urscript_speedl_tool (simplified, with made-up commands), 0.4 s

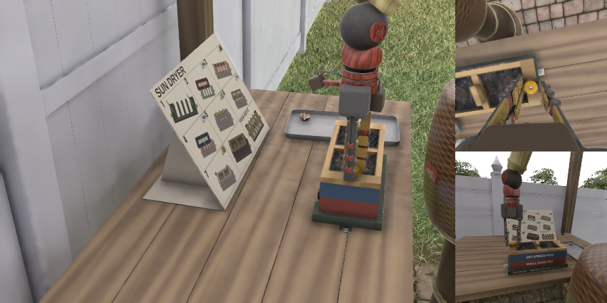R 233 543 958, 1 100 0, -40 0 -92, 35. Camera 672, -1 47 88, 100 2 0

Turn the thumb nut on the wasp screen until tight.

speedl(in_tool([0.001, -0.001, 0.000, 0.01, -0.01, -1.33]), a=5)
rq_move(208)
